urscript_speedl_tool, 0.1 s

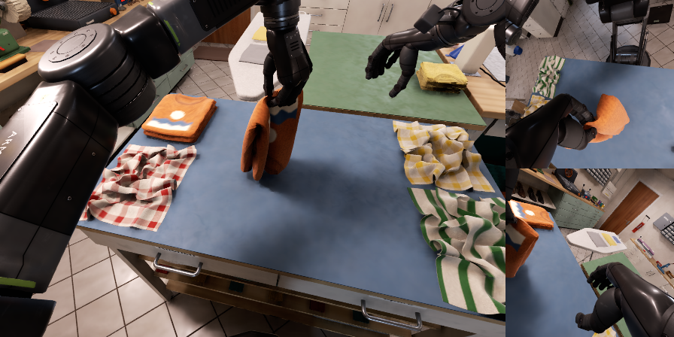R 292 272 511, -3 100 8, -36 -9 93, 59, tips 15 10 124, 21 84 125, 3 84 125, -13 85 122, -28 87 109. L 37 276 457, -25 90 35, -58 -43 69, 0, tips 15 -41 123, 21 -57 125, 4 -57 125, -13 -52 122, -28 -54 109. Base. Head 9 46. Camera 1395, 0 74 67, 100 1 0

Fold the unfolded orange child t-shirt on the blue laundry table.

speedl(in_tool([0.000, 0.000, 0.000, 0.00, 0.00, 0.00]), a=5) # right
rq_move(98) # right
set_thumb([0.000, 0.000, 0.000]) # right
set_index([0.000, 0.000, 0.000]) # right
set_middle([0.000, 0.000, 0.000]) # right
set_ring([0.000, 0.000, 0.000]) # right
set_little([0.000, 0.000, 0.000]) # right
speedl(in_tool([0.000, 0.000, 0.000, 0.14, 0.20, -0.49]), a=5) # left
rq_move(254) # left
set_thumb([0.000, 0.000, 0.000]) # left
set_index([0.000, 0.000, 0.000]) # left
set_middle([0.000, 0.000, 0.000]) # left
set_ring([0.000, 0.000, 0.000]) # left
set_little([0.000, 0.000, 0.000]) # left
set_base([0.000, 0.000, 0.00])
set_head([0.00, 0.00])
